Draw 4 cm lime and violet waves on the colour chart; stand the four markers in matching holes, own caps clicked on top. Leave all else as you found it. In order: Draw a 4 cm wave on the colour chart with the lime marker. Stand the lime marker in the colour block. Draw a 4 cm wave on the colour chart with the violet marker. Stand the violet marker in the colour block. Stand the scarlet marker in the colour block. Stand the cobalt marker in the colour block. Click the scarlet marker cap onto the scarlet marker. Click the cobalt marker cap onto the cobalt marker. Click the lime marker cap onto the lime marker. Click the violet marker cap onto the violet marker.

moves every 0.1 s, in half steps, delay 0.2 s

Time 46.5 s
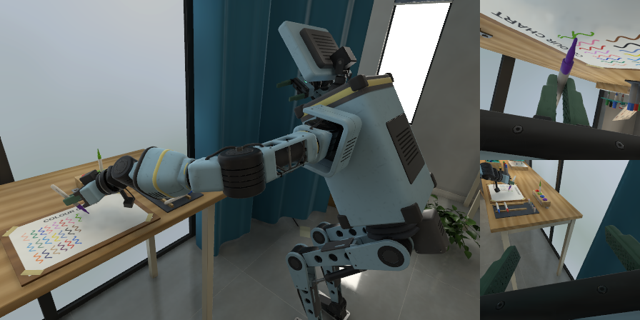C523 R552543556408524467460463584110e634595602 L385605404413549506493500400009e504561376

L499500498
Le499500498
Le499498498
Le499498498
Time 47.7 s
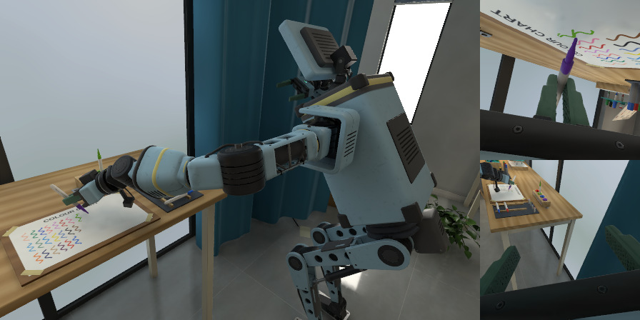C523 R552543556408523467461463584110e634596602 L385605403413549506493500400009e504560376

Re501500502 Le493474508
L500498507500500500500
Re501500502 L499498508e493476508
Le490480510
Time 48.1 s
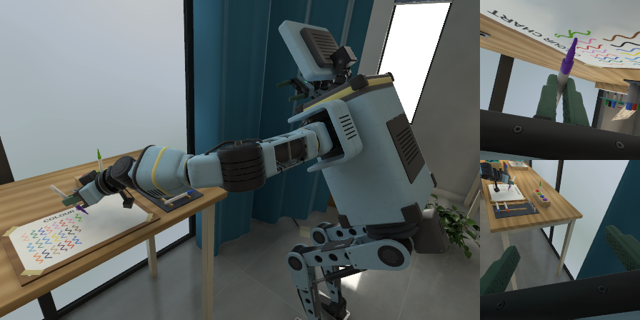C523 R552543556408523467461463584110e634595602 L385605402413549506494500400009e504558376

hold
Le492480509
Le496474508
Le498478507
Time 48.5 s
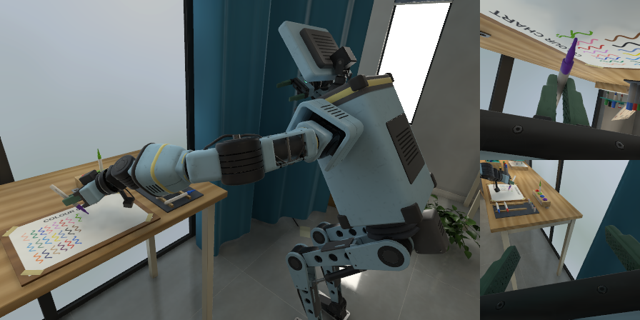C523 R552543556408524467460463584110e634595602 L385605404413549506493500400009e502553378

Le496480508
Le493478510
Le494476512
Le492476513
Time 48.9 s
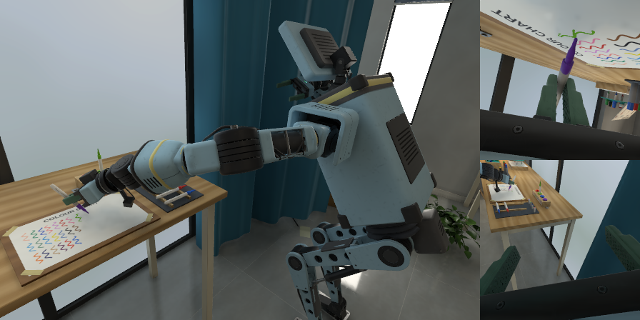C523 R552543556408524467461463584110e634595602 L385605404413548506493500400009e501550379

Le492478513
Le494480512
hold
hold
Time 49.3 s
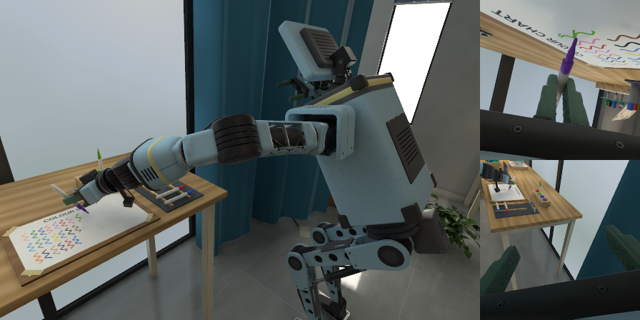C523 R552543556408523467461463584110e634595602 L385605404413549506493500400009e500545382

L500502500
L499512498
L499524498
L499526498
